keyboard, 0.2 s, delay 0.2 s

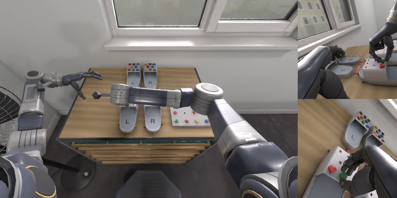R -115 520 383, 0 100 2, -1 -2 100, 12, tips 15 32 124, 24 60 125, 6 58 125, -10 40 63, -21 40 56. L -297 465 433, 65 76 -8, -67 53 -52, 96, tips 15 23 117, 21 -116 118, 4 -117 119, -12 -117 115, -28 -114 95. Base. Head 0 52. Camera 621, 0 79 61, 100 0 0

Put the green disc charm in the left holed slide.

R> x12 thumb -1 -2 1 L> x1
